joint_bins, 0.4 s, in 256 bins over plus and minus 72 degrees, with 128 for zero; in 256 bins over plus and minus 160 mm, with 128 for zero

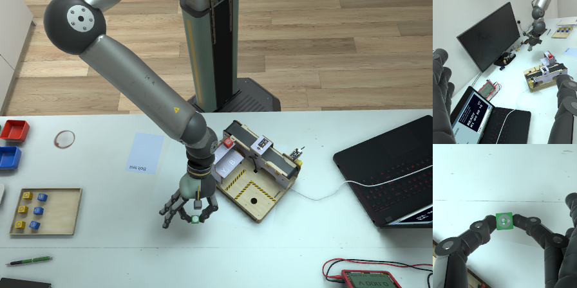R joints 67 76 -113 95 -34 -42 -129, 443 -600 147, 29 -47 -83, -66 -73 18, 15, tips 0 -17 145, 23 77 145, 0 15 146, -23 87 142. L joints 49 48 -33 96 -63 37 114, 558 97 551, 1 -98 -19, -90 7 -43, 126, tips 0 76 145, 23 -74 147, 0 -74 147, -23 -74 147. Torso joints 907. Camera 670 -691 1030, -35 29 -89, 70 71 -4

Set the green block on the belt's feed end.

131 108 141 140 65 117 197 0 128 128 128 128 128 128 128 128 128 128 128 128 128 128 128 128 128 128 128 255 128 128 128 128 128 128 128 128 128 128 128 128 128
